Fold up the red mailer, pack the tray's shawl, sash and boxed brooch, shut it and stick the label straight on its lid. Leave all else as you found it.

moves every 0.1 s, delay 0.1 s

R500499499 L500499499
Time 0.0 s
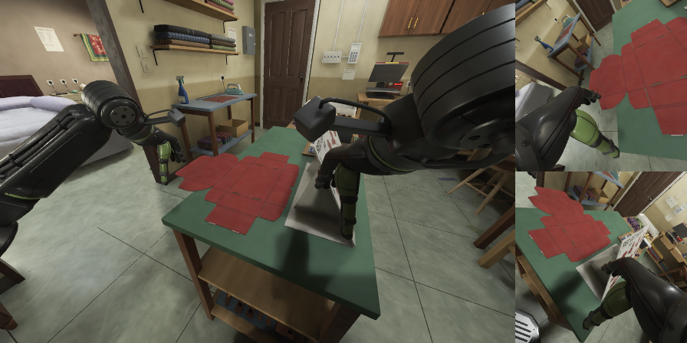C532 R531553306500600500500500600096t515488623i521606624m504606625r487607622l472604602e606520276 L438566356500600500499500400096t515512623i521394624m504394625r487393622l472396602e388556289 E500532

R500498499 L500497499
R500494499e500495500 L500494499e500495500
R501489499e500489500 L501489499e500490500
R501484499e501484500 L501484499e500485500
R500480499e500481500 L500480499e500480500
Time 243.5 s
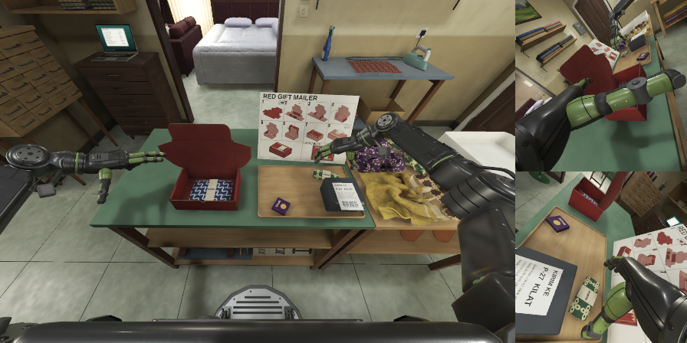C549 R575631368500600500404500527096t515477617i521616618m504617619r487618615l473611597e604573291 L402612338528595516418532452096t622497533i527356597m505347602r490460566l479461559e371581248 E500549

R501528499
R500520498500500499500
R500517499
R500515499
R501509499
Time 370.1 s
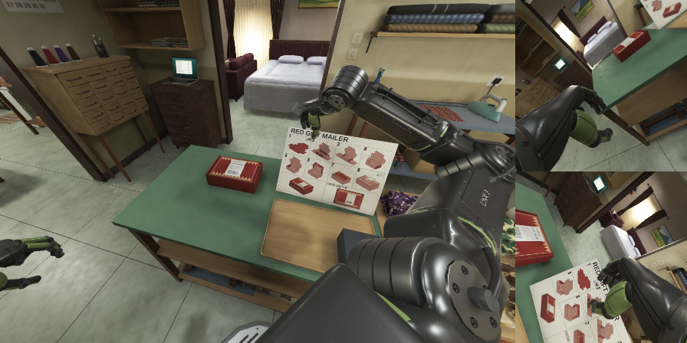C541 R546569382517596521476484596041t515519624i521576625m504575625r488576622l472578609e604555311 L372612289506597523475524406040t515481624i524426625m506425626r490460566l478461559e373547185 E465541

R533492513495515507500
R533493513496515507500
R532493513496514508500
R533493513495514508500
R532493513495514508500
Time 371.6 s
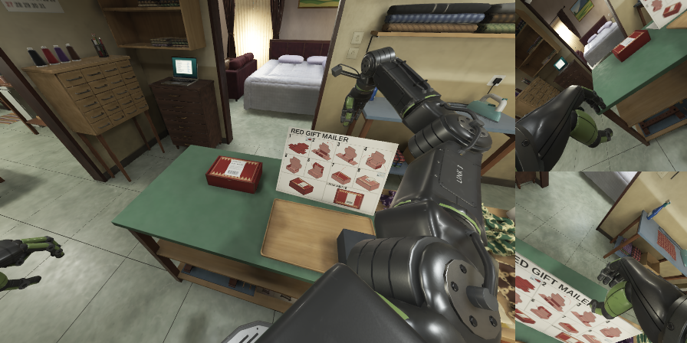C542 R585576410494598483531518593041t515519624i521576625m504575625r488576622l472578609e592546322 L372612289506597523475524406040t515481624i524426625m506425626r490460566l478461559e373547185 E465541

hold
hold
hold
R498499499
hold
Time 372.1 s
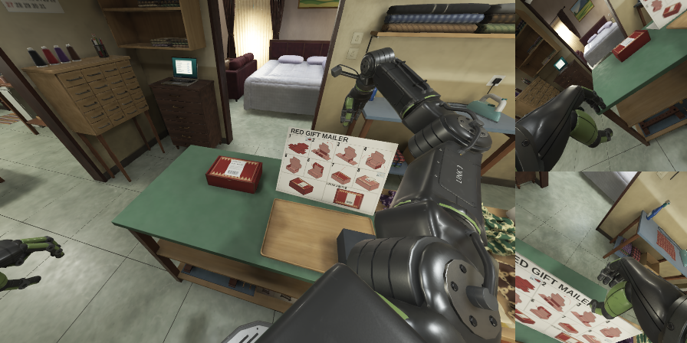C541 R585576410495598483531517593041t515519624i521576625m504575625r488576622l472578609e592546322 L372612289506597523475524406040t515481624i524426625m506425626r490460566l478461559e373547185 E465541

hold
R499498498
hold
L500499499
R498505497497501501500
R493517494492503503500
R491525491490504504500
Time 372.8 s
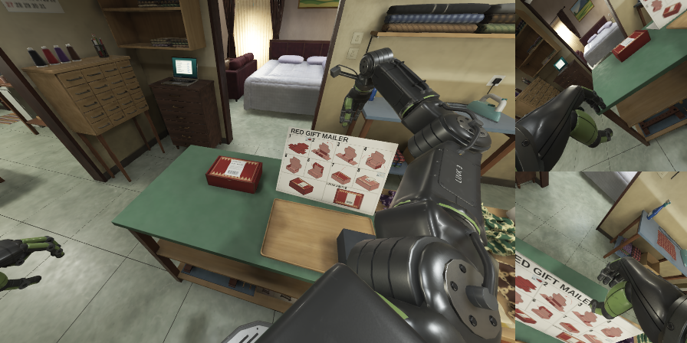C541 R584578409493598480532521592041t515519624i521576625m504575625r488576622l472578609e591547324 L372612289506597523475524406040t515481624i524426625m506425626r490460566l478461559e373547185 E465541

R494525489492503503500
R496522489495501502500
R496521488496500502500
R497516490497500501500
hold
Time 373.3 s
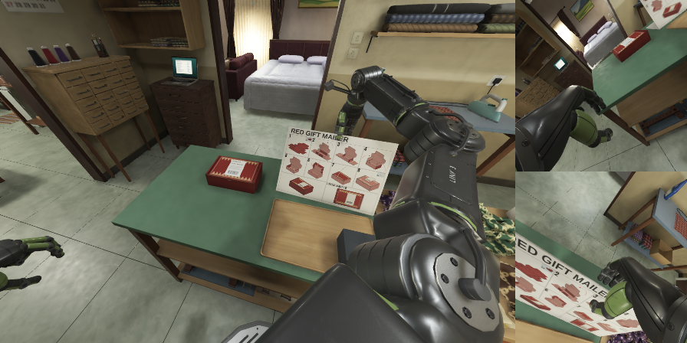C541 R580592404488594468533534588041t515519624i521576625m504575625r488576622l472578609e593550322 L372612289506597523475524406040t515481624i524426625m506425626r490460566l478461559e373547185 E465541

hold
hold
hold
hold
hold
R501498498
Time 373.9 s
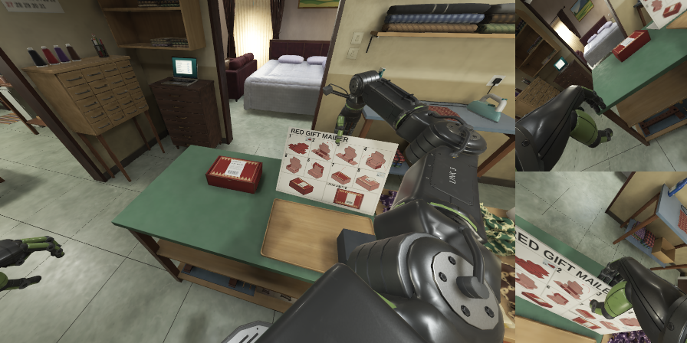C541 R580592403488594468534534588041t515519624i521576625m504575625r488576622l472578609e593550322 L372612289506597523475524406040t515481624i524426625m506425626r490460566l478461559e373547185 E465541

hold
R500498498
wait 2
Rt500504500i500496500m500495500r500494500l500496500
hold
Ri500496500m500495500r500494500l500496500
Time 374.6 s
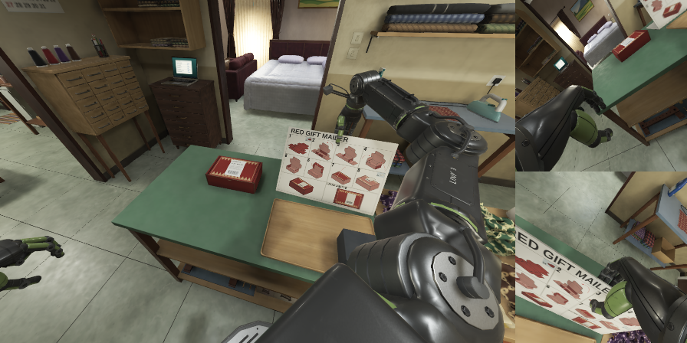C541 R580592403488594468534534588035t515522624i521573625m504572625r488571622l472575609e593550322 L372612289506597523475524406040t515481624i524426625m506425626r490460566l478461559e373547185 E465541

Rt500503500i500496500m500495500r500494500l500496500
Rt500503500i500496500m500495500r500494500l500495500
Rt500503500i500496500m500495500r500494500l500495500
Rt500503500i500496500m500495500r500494500l500495500
Rt500503500i500496500m500495500r500494500l500495500
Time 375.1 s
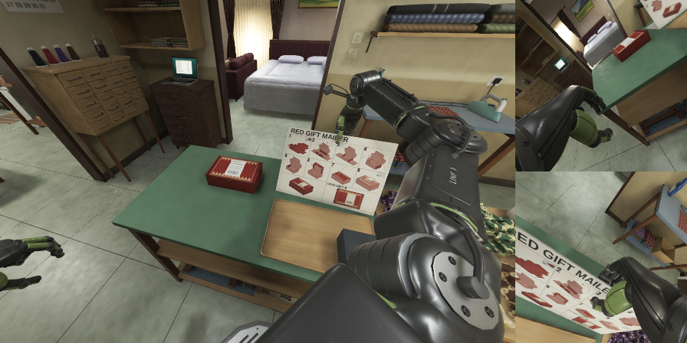C541 R580592403488594468534534588025t515526624i521567625m504564625r488562622l472568609e593550322 L372612289506597523475524406040t515481624i524426625m506425626r490460566l478461559e373547185 E465541

Rt500504500i500496500m500495500r500494499l500494500
Rt500504500i500496500m500495500r500494499l500494500
Rt500504500i500496500m500495500r500499500l500494500
Rt500504500i500496500m500495500l500494500
Rt500504500i500496500m500495500r500501500l500494500
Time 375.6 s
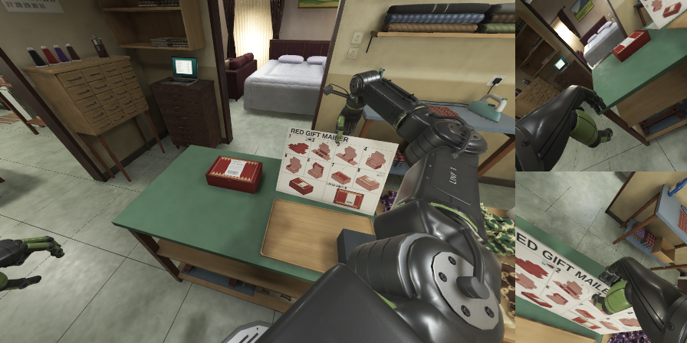C542 R580592403488594468534534588012t515531624i521561625m504557625r487558622l472559610e593550322 L372612289506597523475524406040t515481624i524426625m506425626r490460566l478461559e373547185 E465541

Rt500504500i500496500m500497500
Rt500504500i500496500m500501500l501500500
Rt499504500i500495500
Rt499504500i500495500
Rt500504500i500495500
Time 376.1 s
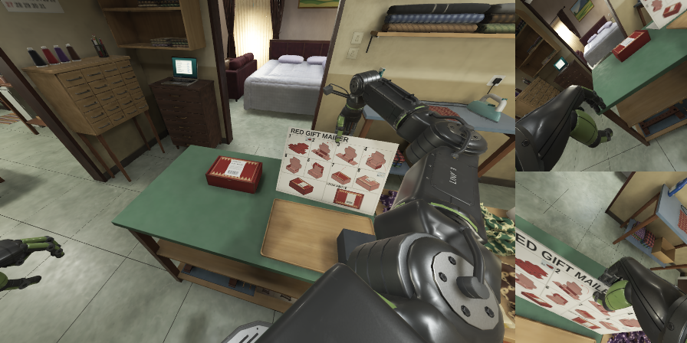C541 R580592403488594468533534588003t515537624i521554626m504556626r487558622l473557610e593550322 L372612289506597523475524406040t515481624i524426625m506425626r490460566l478461559e373547185 E465541

Rt500504500i501500500
Rt500501500i500498499m500499500r500499500l500499499
Rt501507497i500494497m500497498r500498499l500498499
Rt502514494i499489496m500495498r500497499
Rt502519492i499488495m500495497l500499500
R499497497
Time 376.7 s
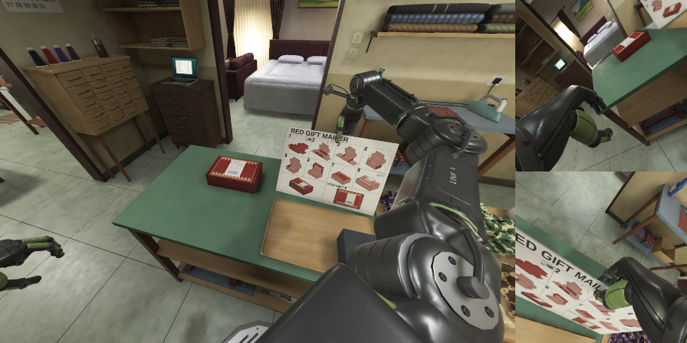C541 R580592403488594468533534588000t515540624i521553625m504554625r487556621l472557609e593550322 L372612289506597523475524406040t515481624i524426625m506425626r490460566l478461559e373547185 E465541

R497494492m501496498r500499500l501499500
R495490486t502517493
R494488484r501498499
R494486483
R494484485
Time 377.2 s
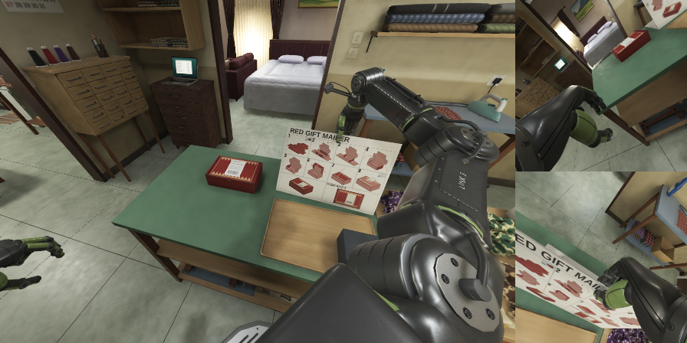C541 R578588397488594468534534588000t515540624i521553625m505554624r488555621l473556609e597551318 L372612289506597523475524406040t515481624i524426625m506425626r490460566l478461559e373547185 E465541

R494482486
R494482486r499500500
R495480486
R496471487
R497461490
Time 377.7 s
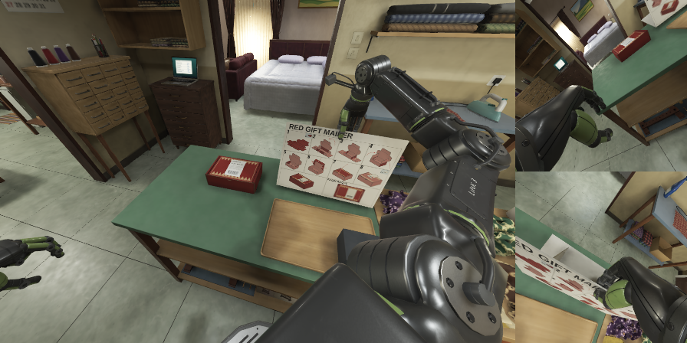C542 R576578390488594469534534588000t515540624i521553625m505554624r487555621l473556609e599551316 L372612289506597523475524406040t515481624i524426625m506425626r490460566l478461559e373547185 E465541

R496456491
R497459492499499500500
R498473495r501498500
hold
R500498498
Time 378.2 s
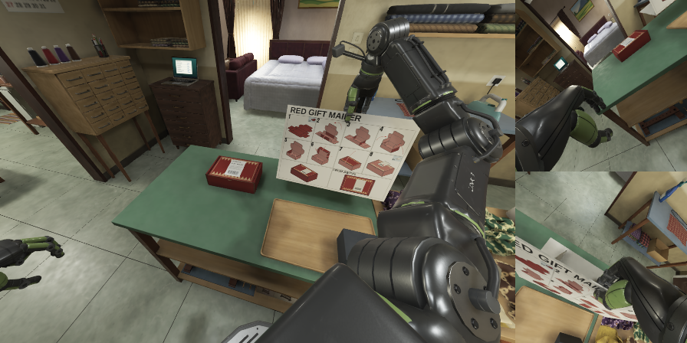C541 R575563388488594468533534588000t515540624i521553625m505554624r488555621l473556609e596547320 L372612289506597523475524406040t515481624i524426625m506425626r490460566l478461559e373547185 E465541

hold
R497498498
R481496496e496494503
R463494494500499500500e493491505
R455493493
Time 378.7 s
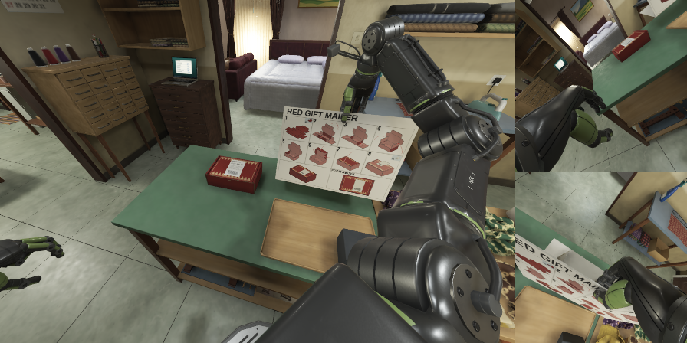C541 R567562387488594468533534588000t515540624i521553625m505554624r488554621l473556609e594545320 L372612289506597523475524406040t515481624i524426625m506425626r490460566l478461559e373547185 E465541

R453494493500499500500
R455495493500499500500
R456494493500499501500m500497499r500497499
R456494493500499501500
R455494493500499500500e480487511
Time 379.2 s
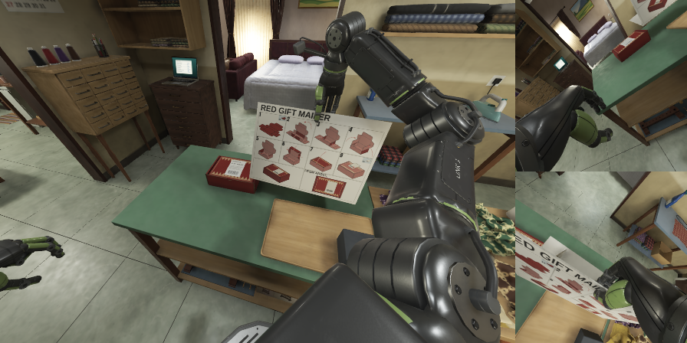C541 R543560384489594468531534589000t515540624i521553625m505554625r488554621l473556609e587541326 L372612289506597523475524406040t515481624i524426625m506425626r490460566l478461559e373547185 E465541

R455494493500498500500
R456493493
R456496491
R458498489500499500500
R458499488
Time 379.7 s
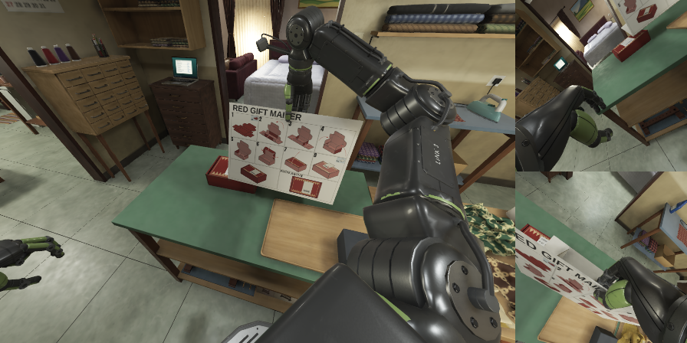C542 R519559380490594468529534590000t515540624i521553625m505554625r488553621l473556609e575535332 L373612289506597523475524406040t515481624i524426625m506425626r490460566l478461559e374547185 E465541

R459499489500499501500e475490508
R459499489
R458498489500499500500
R458499488
R458499488500499501500
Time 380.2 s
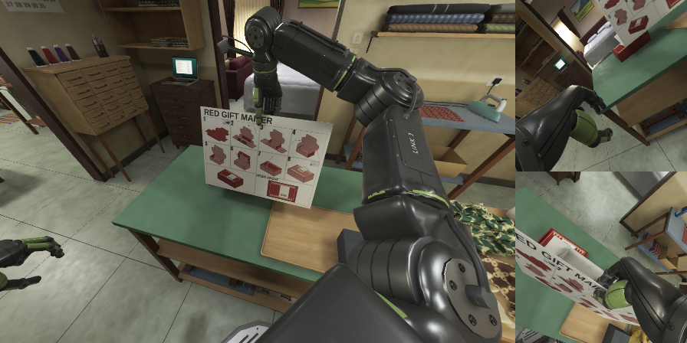C541 R496560374491594467527534590000t515540624i521553625m505554625r488553621l473556609e560531336 L373612289506597523475524406040t515481624i524426625m506425626r490460566l478461559e374547185 E465541

R458499488500499501500
R459499489500499500500e465492502
R459499489500499500500e464490500
R459499488
R462502487
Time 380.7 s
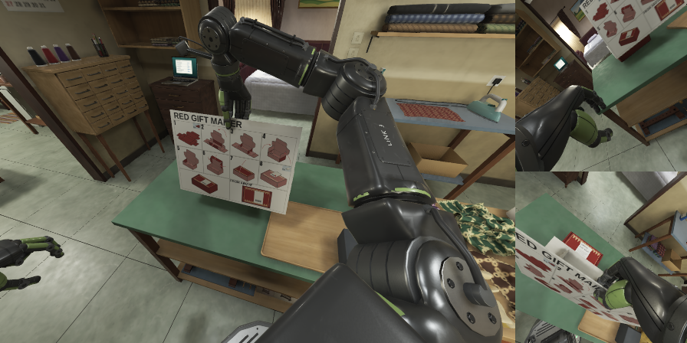C541 R473560369491594467526534590000t515540624i521553625m505554625r488553621l473556609e542527338 L373612289506597523475524406040t515481624i524426625m506425626r490460566l478461559e374547185 E465541

R466505486
R469506486
R470506486
R470506486
R469505486
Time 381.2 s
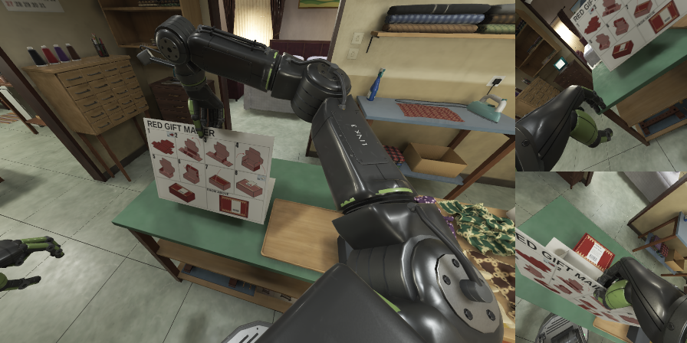C541 R455564361491594467526534590000t515540624i521553625m505554625r488553621l473556609e526528336 L373612289506597523475524406040t515481624i524426625m506425626r490460566l478461559e374547185 E465541

R469506486
R471507486e472500491
R480511489
R490515493t503518493r500497498
R495519495
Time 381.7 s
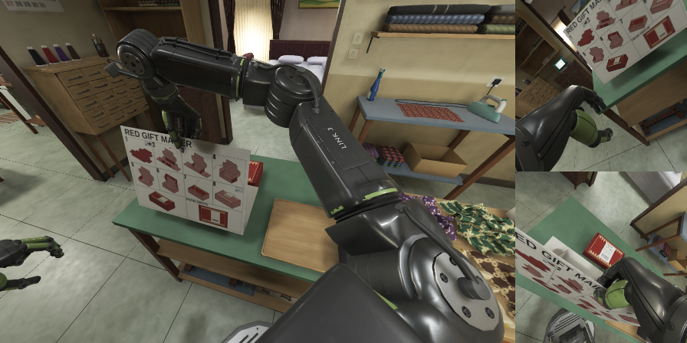C541 R441570355491594467526534590000t515540624i521553625m505554625r488553621l473556609e515529334 L373612289506597523476524406040t515481624i524426625m506425626r490460566l478461559e374547185 E465541

R496517495
R498510497
Rm500498499r501499500
hold
hold
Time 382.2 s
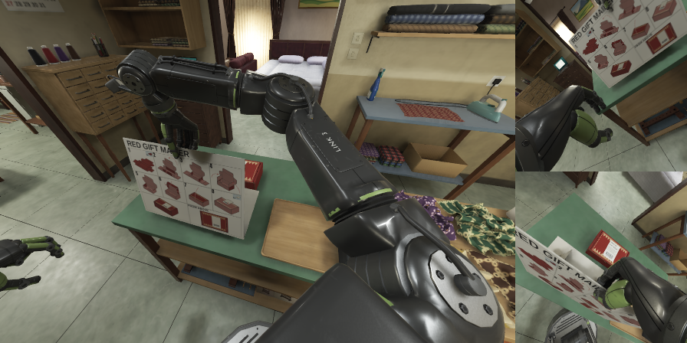C541 R439576354491594467526534590000t516540624i521553625m504554625r488553621l473556609e514532334 L373612289506597523475524406040t515481624i524426625m506425626r490460566l478461559e374547185 E465541

hold
hold
R503498500
R504499501
hold
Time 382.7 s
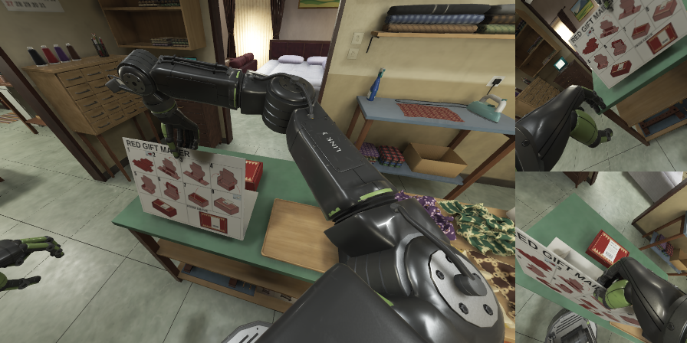C541 R440576354491594467526534590000t516540624i521553625m504554625r488553621l473556609e514532335 L373612289506597523476524406040t515481624i524426625m506425626r490460566l478461559e374547185 E465541

hold
hold
R503504499500498500500
R504510499500496500500
R504513500500496500500
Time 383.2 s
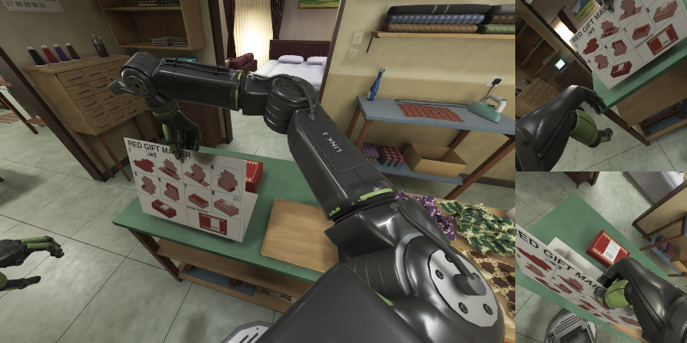C541 R441578354492594467523534591000t516540624i521553625m504554625r488553621l473556609e516533335 L373612289506597523475524406040t515481624i524426625m506425626r490460566l478461559e374547185 E465541

R504513501500496500500
R504514503
R504513505
R504509509
R505506513
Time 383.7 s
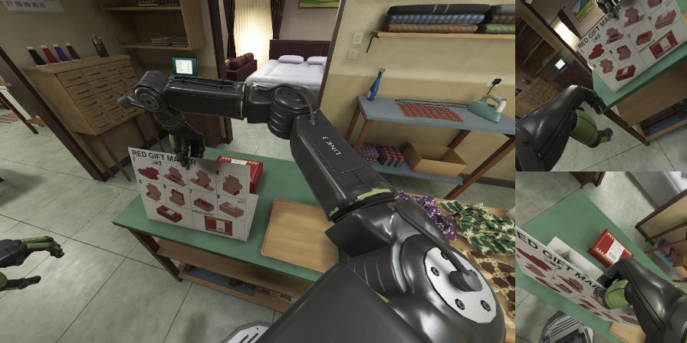C541 R442586357493594467520534592000t516540624i521553625m504554625r488553621l473556609e517538337 L373612289506597523475524406040t515481624i524426625m506425626r490460566l478461559e374547185 E465541

R506505515
R506505516
R506505513
R505505511e499501500
R504506510
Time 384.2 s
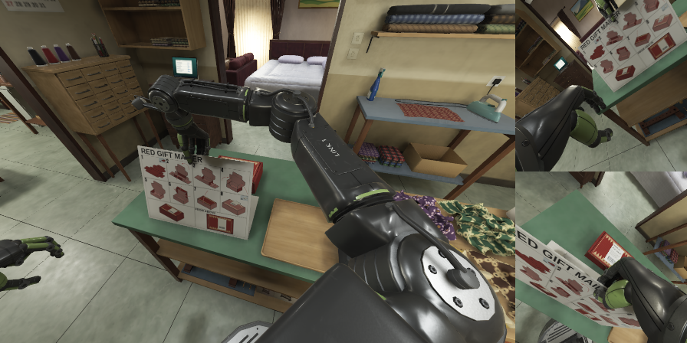C541 R444589365493594466520534592000t516540624i521553625m504554625r488553621l473556609e518539338 L373612289506597523475524406040t515481624i524426625m506425626r490460566l478461559e374547185 E465541

R504506510t502517493r500497498
R504506509
R504506509
R503503505
hold
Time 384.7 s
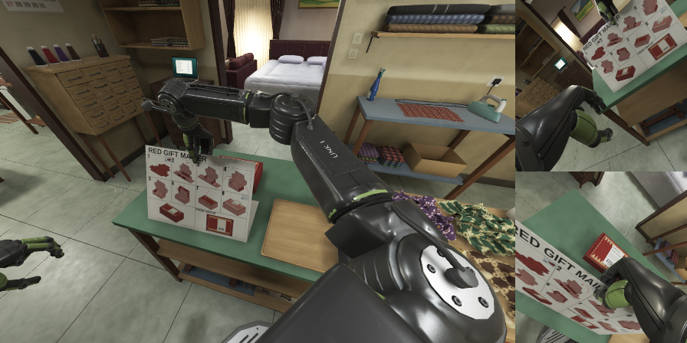C542 R445593369493594466520534592000t515541624i521553625m504554625r488554621l473556609e518541338 L373612289506597523476524406040t515481624i524426625m506425626r490460566l478461559e374547185 E465541

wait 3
R501499500
hold
R501499499
hold
hold
R501499499
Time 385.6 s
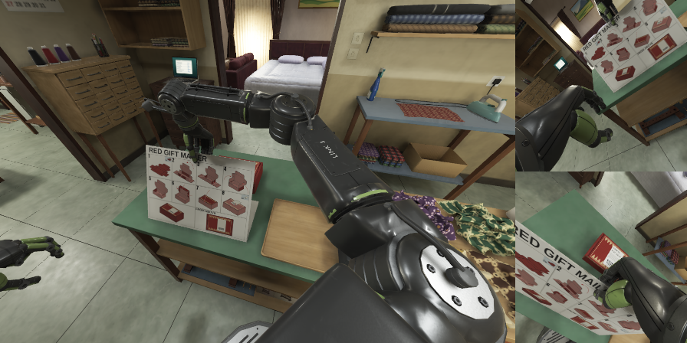C541 R445592369493594467520534592000t515540624i521553625m504554625r488554621l473556609e518541338 L373612289506597523475524406040t515481624i524426625m506425626r490460566l478461559e374547185 E465541

Rt501508497i499494498m500499500r500499499
Rt501500500i500499500m500499500r500499500
R502499500t500498500i500502500m500502500r500502500l500502500
Rt500496500i500504500m500504500r500504500l500505500
Rt500490500i500512500m500512500r500512501l499510500
Rt500479500i500527499m500519500r500521501l498519500
Ri500524498m500516500l499516500
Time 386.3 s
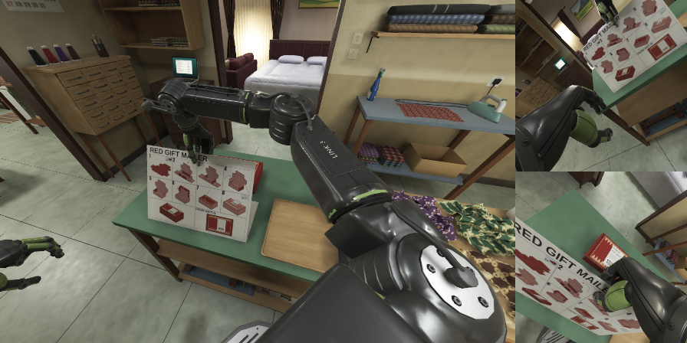C541 R445592369493594466520534592023t515529624i521568626m504566625r487567622l472567609e518541338 L373612289506597523475524406040t515481624i524426625m506425626r490460566l478461559e374547185 E465541

Ri500511499m500510500l500512500
Ri500499500
Ri500495501
hold
Rt500500501
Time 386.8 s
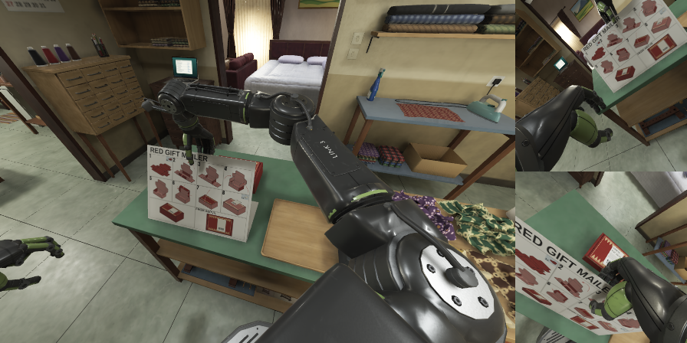C541 R445592370493594467520534592044t515517624i521576625m504576625r488577622l472579609e518541338 L373612289506597523476524406040t515481624i524426625m506425626r490460566l478461559e374547185 E465541

R502498500
hold
hold
R501498500
R502493503501501500500
R503483508503502500500
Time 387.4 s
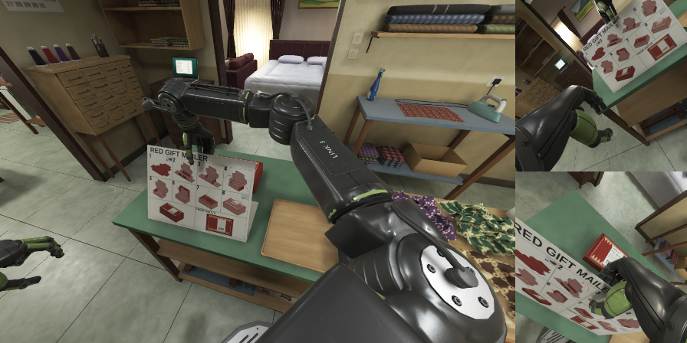C541 R445591370493594467520534592044t515517625i521576626m504576625r488577622l472579609e517541338 L373612289506597523475524406040t515481624i524426625m506425626r490460566l478461559e374547185 E465541

R504475511504503499500
R504472512505503499500
R503468508508502498500
R501459501513501497500e494476491
R510459492515498497500e509473495
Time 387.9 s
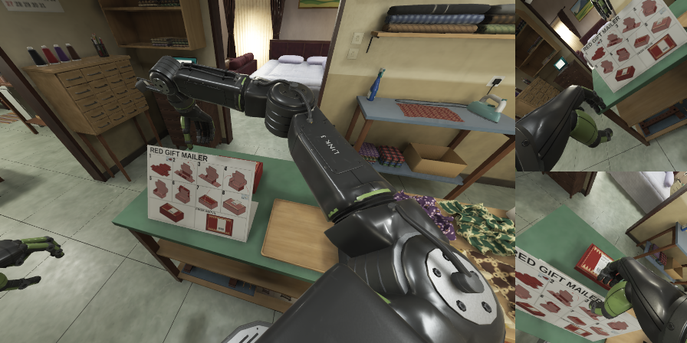C542 R446575375495598480525520595044t515517625i521576626m504576625r488577622l472579609e515532335 L373612289506597523475524406040t515481624i524426625m506425626r490460566l478461559e374547185 E465541

R527469486513493498500
R541479483509490498500
R544481483508489498500
R545486483507489499500
R546495484506489500500e554501501
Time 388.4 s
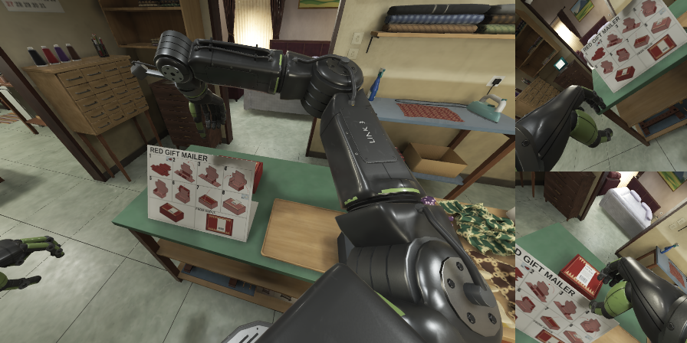C541 R464563368499600500509500600044t515517625i521576626m504576625r488577622l472579609e539525337 L373612289506597523475524406040t515481624i524426625m506425626r490460566l478461559e374547185 E465541

R548501484505489500500e558505498
R549503485504489500500e557510495
R550503485503489500500e558514491
R550502486504489501500
R550502486504489501500
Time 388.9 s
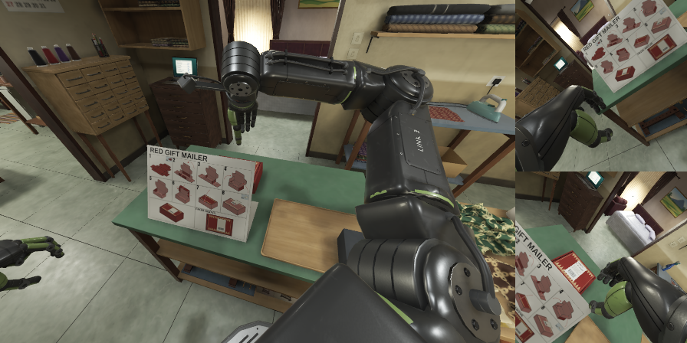C541 R490564361497600509488490599044t515517625i521576626m504576625r488577622l472579609e571531333 L373612289506597523475524406040t515481624i524426625m506425626r490460566l478461559e374547185 E465541

R549503486504489500500
R549502485504489500500
R549502486504489501500
R549502486504489501500
R549503485504489501500
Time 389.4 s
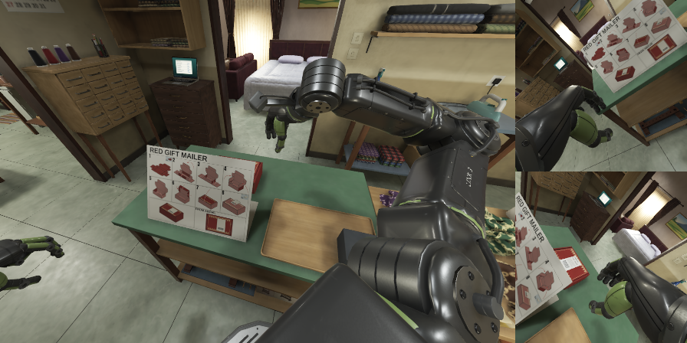C541 R516565354493598517469482593044t515517625i521576626m504576625r488577622l472579609e599549316 L372612289506597523475524406040t515481624i524426625m506425626r490460566l478461559e373547185 E465541

R538502488503492500500
R519500494502496500500
hold
hold
hold
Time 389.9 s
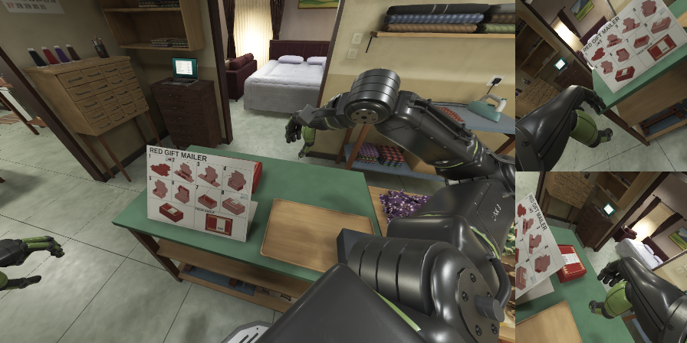C541 R526566351492598519462479590044t515517625i521576626m504576625r488577622l472579609e607558307 L372612289506597523475524406040t515481624i524426625m506425626r490460566l478461559e373547186 E465541

hold
hold
hold
hold
hold
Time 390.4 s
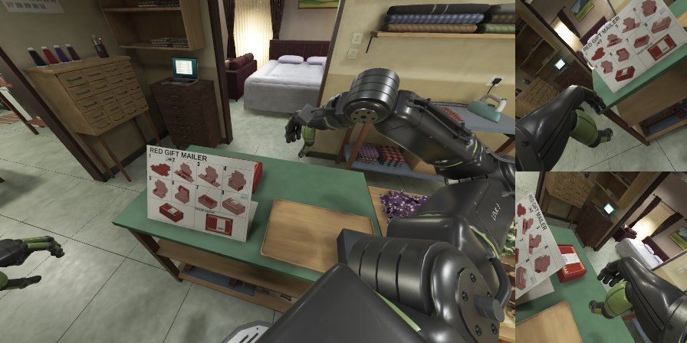C541 R525566351492598519462479590044t515517625i521576626m504576625r488577622l472579609e607558307 L372612289506597523475524406040t515481624i524426625m506425626r490460566l478461559e373547186 E465541

hold
hold
hold
hold
hold
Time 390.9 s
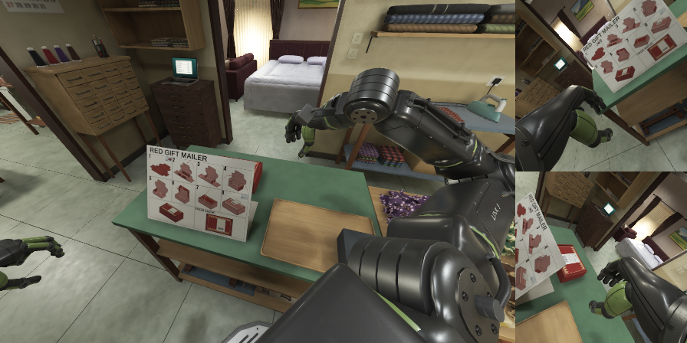C541 R525566351492598519462479590044t515517625i521576626m504576625r488577622l472579609e607558307 L372612289506597523475524406040t515481624i524426625m506425626r490460566l478461559e373547186 E465541

hold
hold
hold
hold
hold
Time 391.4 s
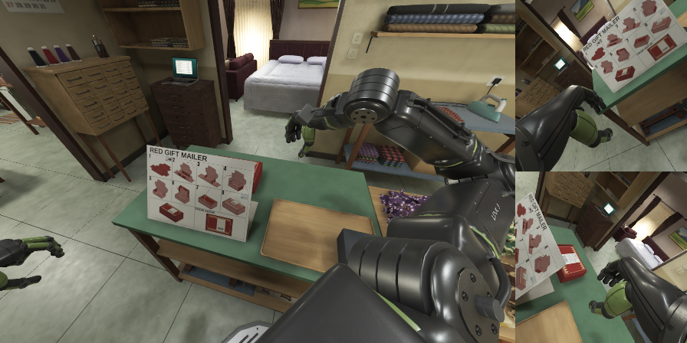C541 R525566351492598519462479590044t515517625i521576626m504576625r488577622l472579609e607558307 L372612289506597523475524406040t515481624i524426625m506425626r490460566l478461559e373547186 E465541

done
